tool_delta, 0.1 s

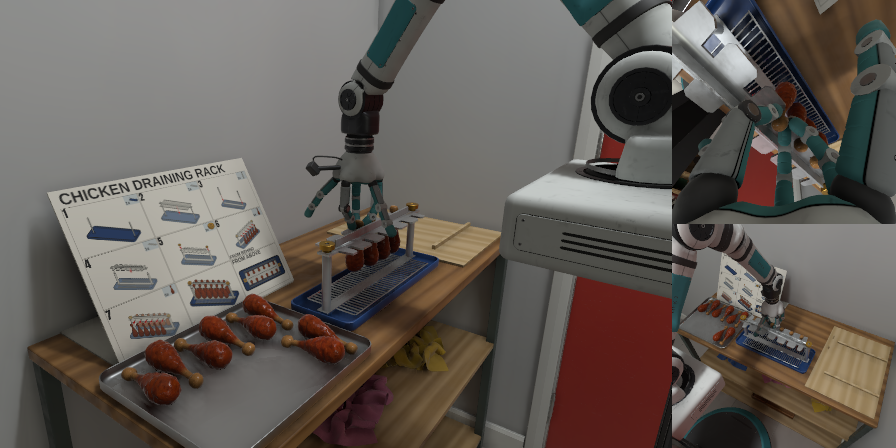R 50 301 968, 0 100 0, 57 0 82, 17, tips 0 -17 148, 103 -34 137, 9 12 146, -10 15 147, -102 -34 138. Base. Camera 1234, 1 30 95, 100 -2 0

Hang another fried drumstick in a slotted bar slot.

R500500501500500500503t500498500i500500500m501502500r499501500l503501501 B500500500
